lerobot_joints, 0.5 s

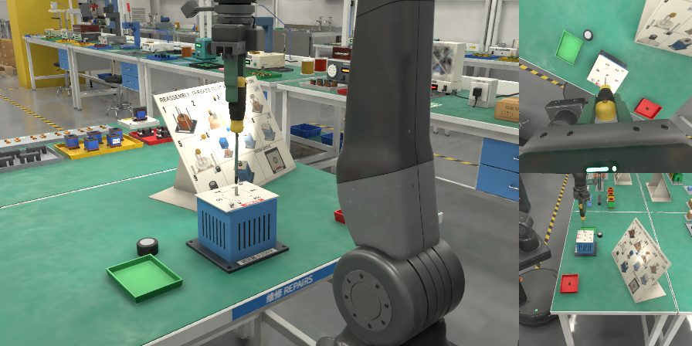R joints 36 14 74 0 92 -35, 362 -300 315, 0 0 -100, -2 -100 0, 31. Torso joints 347. Base. Camera 86 553 469, 25 -91 -32, -96 -26 1
{"j1.pos": 36.0, "j2.pos": 14.3, "j3.pos": 73.8, "j4.pos": 0.1, "j5.pos": 91.9, "j6.pos": -34.9, "grip.pos": 28, "t1.pos": 347.4, "forward.pos": 0.0, "left.pos": 0.0, "turn_left.pos": 0.0}

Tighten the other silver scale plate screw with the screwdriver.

{"j1.pos": 33.4, "j2.pos": 11.4, "j3.pos": 77.0, "j4.pos": -0.1, "j5.pos": 91.2, "j6.pos": -94.4, "grip.pos": 19, "t1.pos": 347.4, "forward.pos": 0.1, "left.pos": -0.1, "turn_left.pos": 0.0}
